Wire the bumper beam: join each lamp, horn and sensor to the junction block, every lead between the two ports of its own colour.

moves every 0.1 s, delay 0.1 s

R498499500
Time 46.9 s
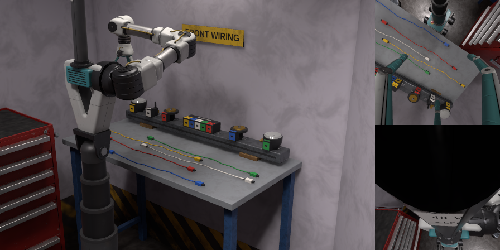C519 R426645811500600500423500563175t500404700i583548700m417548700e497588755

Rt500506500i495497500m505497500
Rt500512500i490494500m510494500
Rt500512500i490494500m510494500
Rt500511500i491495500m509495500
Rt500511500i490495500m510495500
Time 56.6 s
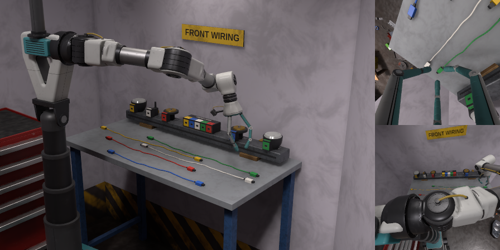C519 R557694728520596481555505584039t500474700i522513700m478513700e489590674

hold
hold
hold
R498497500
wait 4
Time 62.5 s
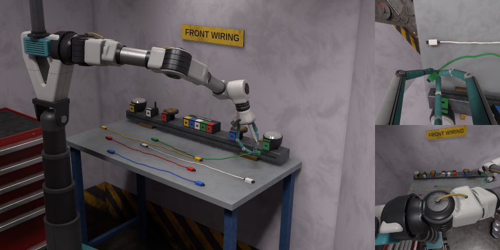C519 R572698729525597503460508591013t500482699i507506696m491508698e488590673

R497481511499474501500
R499485515499473501500
R503493516499473500500
R507500516499473500500t500515495i495491497
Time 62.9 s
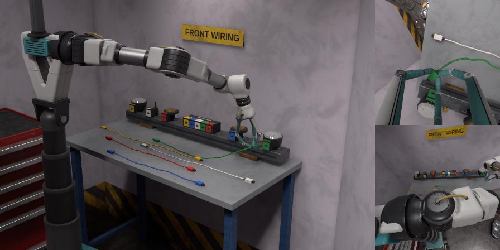C519 R573694734523597508436508576013t500482699i507505696m491507698e488589673

R510505515499474500500
R511509514499475500500
R512512516499480499500e511503532
R512515518499484499500
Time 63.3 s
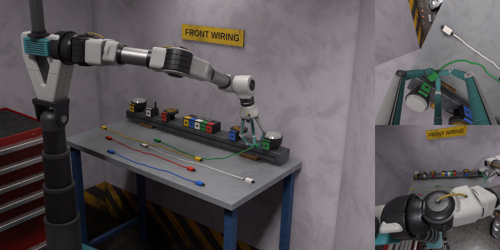C519 R576697738520597512420509559013t500482699i507506696m491507698e491590680

R511516518
R509514516
R504509511
Rt500516495i496490497m505490497
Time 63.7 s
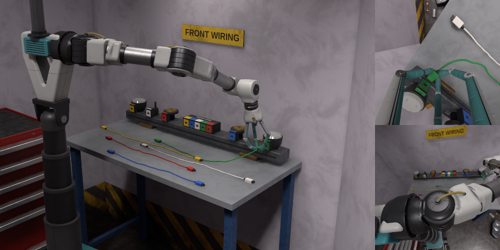C519 R580702744519597513415510552013t500482699i507505696m491507698e493592689

hold
hold
hold
R500498503501499500500
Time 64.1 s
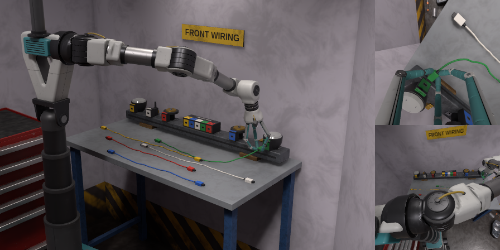C519 R580703744519597513415510552013t500482699i507505696m491508698e494592690

R502498505502499500500
R504498508503499500500
R504498509
R504498508
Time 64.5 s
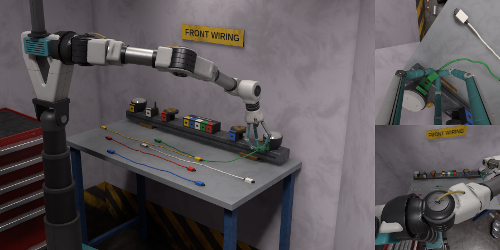C519 R582703747519597516415508552013t500482699i507505696m491508698e494593692

R503498507
R503498507
R503498507
R502497506
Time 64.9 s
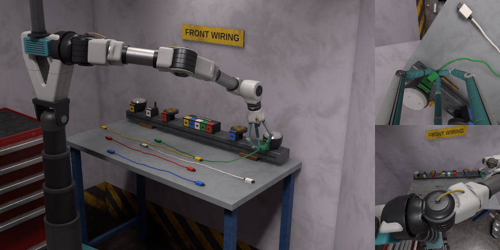C519 R583703749519597516415508552013t500482699i508505696m491508698e495594695

R501497505t500518493i493487495m506488496
Rt500520493i490486494m507486496
Ri487484492m509484494
hold
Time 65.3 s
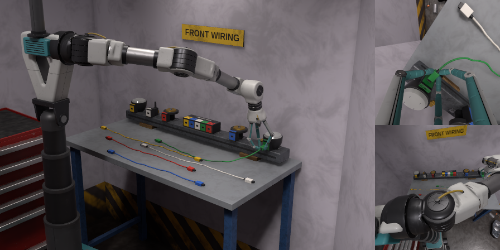C519 R584703749519597516415508552012t500483698i508505696m492508697e495594697

Ri487485492
Rm508484495
hold
R499497504t500525491i484483491m512482493
R501497509t500528489i480481488m515480491
R502496514t500527490m515479491
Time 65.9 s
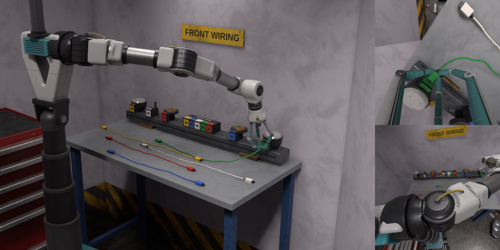C519 R584703749519597516415508552012t500483698i508505696m493508697e495594697

R503496519t500526490
R503495522i479481488
R502495522i476487489m522483487
R501496518
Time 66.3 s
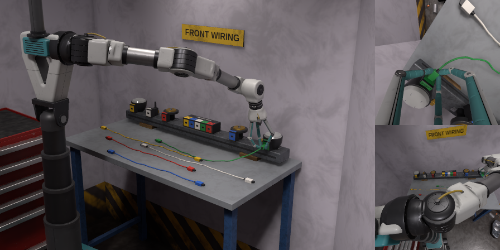C519 R585703751519597514415508553011t500482698i509504696m497508696e495595701

hold
hold
hold
R498498506
R496499498t500520493i481490492m513487492
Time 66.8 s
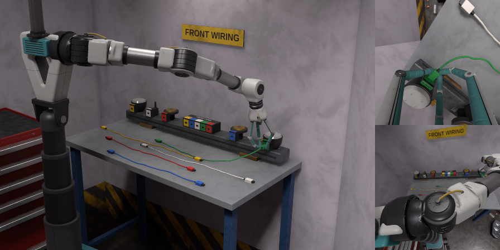C519 R585703751519597514416508553012t500482698i510505696m499508695e495595701

R496499496t500507498i493496498m504496498
R495499496t500499500i501500500m499500500
R495499497t500499500i502500500m499500500
R494497497t500499500i503501500m499500500
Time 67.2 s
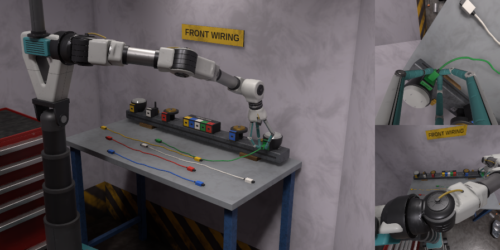C519 R585703751519597516415508552015t500480699i510506696m497509696e495594698

R493489496t500499500m498501500
R490479495500498500500t500498500i503501501m498501500e499491488
R481469496500496500500t500494500i507504502m488504502e496487475
R470466497500492500500t500494500i508505502m485503502e493485465
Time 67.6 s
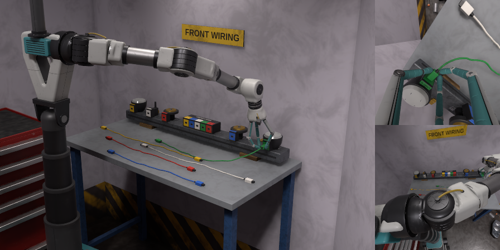C519 R583699749519597516414508550023t500476699i515508697m493511696e494592693

R454473502501487500500t500497501i507505502m487502503
R441483507501482500500t500501501m492501502
R433493517501479500500
R431498526501478501500i501501500
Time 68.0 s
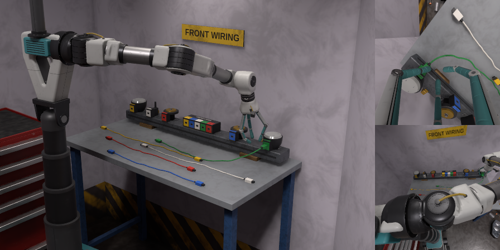C519 R567692751517597520407509536037t500474700i521512699m479513699e490589678

R432500534501477501500m499500500
R434501538501477501500m499500500
R436501540501477501500
R437500542501477501500
